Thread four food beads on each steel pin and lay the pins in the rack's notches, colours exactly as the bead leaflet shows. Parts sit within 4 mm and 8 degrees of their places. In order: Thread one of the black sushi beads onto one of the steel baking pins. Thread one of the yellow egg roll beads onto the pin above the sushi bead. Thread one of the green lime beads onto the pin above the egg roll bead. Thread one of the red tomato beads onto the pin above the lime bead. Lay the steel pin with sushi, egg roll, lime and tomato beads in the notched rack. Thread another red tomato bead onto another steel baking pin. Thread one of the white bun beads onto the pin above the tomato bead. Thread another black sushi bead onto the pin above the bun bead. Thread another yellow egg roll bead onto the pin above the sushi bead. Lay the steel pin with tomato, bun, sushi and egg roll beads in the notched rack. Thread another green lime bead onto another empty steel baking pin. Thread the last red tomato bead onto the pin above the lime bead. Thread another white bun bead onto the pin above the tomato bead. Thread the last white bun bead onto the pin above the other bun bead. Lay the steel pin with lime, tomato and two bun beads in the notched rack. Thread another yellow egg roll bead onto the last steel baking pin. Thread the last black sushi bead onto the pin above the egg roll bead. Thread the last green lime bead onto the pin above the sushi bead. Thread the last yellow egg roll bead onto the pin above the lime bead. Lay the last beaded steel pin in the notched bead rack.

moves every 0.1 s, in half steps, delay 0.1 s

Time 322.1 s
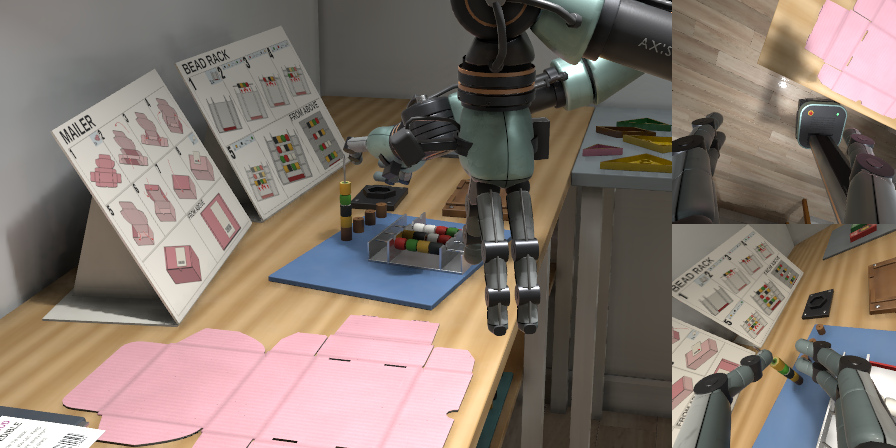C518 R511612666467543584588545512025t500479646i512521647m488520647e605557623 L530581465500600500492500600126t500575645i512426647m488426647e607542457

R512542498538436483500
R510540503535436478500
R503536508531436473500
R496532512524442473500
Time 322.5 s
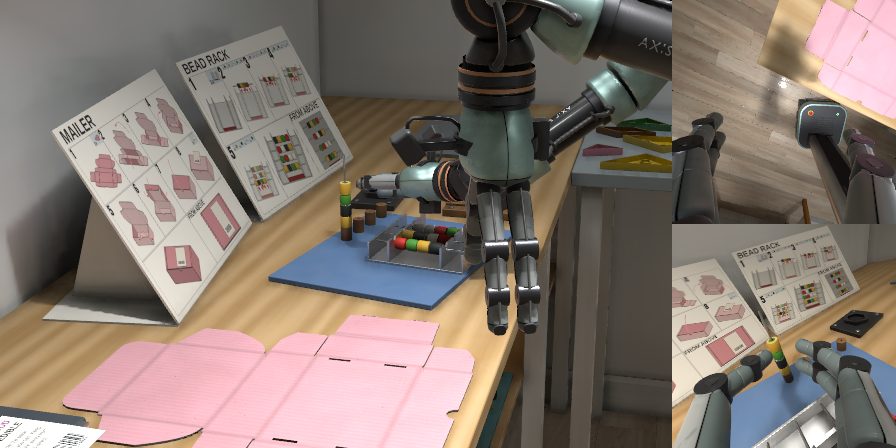C518 R513621665430522568572521567025t500479646i512521647m488520647e613556628 L530581466500600500492500600126t500575645i512426647m488426647e607542457

R486528515516458478500
R484522514508476487500
R490510508502490495500
hold
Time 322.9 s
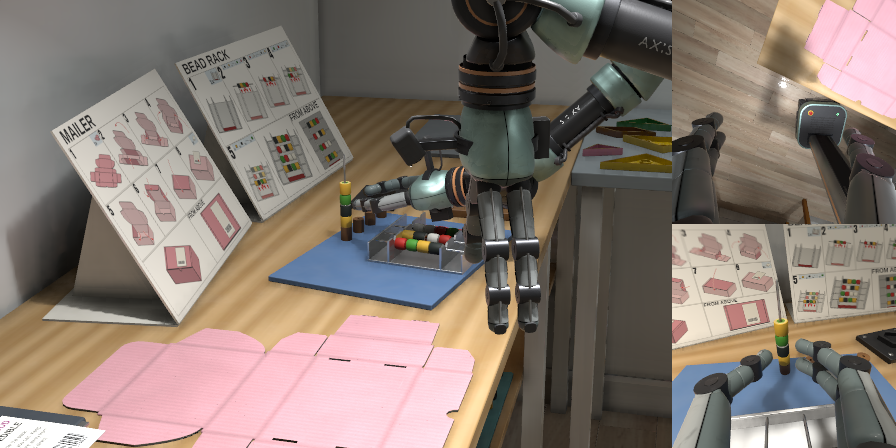C518 R510628667416527546548501588025t500479646i512521647m488520647e614554637 L530581466500600500492500600126t500575645i512426647m488426647e607542457

hold
hold
R482512508
R463524517
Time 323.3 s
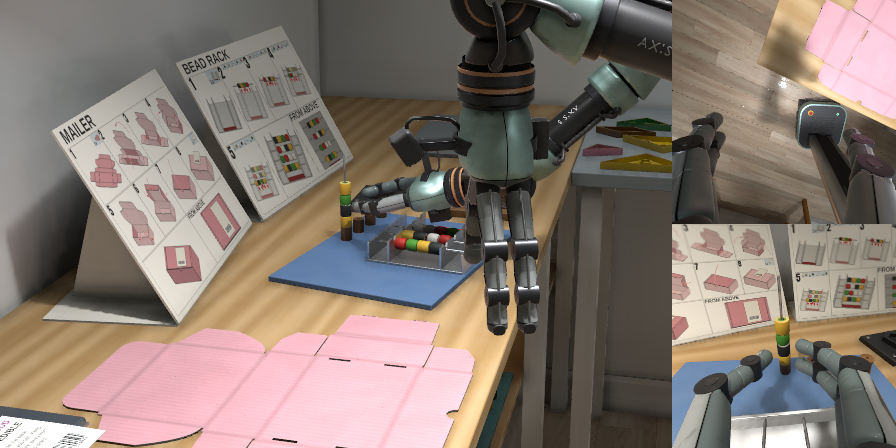C518 R509628667415527545547500588025t500479646i512521647m488520647e614554638 L530581466500600500492500600126t500575645i512426647m488426647e607542457

R464522519
R477514514t500505500i500495500m500496500
R493506504i500494500m500495500
R501500502t500505500i500494500m500495500
